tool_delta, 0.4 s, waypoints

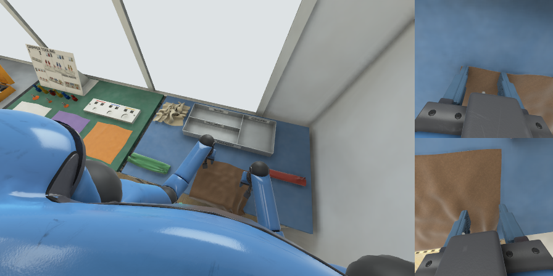R 211 848 209, -1 100 -4, 96 0 -29, 54. L -2 883 370, 0 100 0, 96 0 -29, 54. Base. Camera 896, 0 86 51, 100 0 0

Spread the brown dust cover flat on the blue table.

R559504504500504500500 L499499503500500500500 B500500500
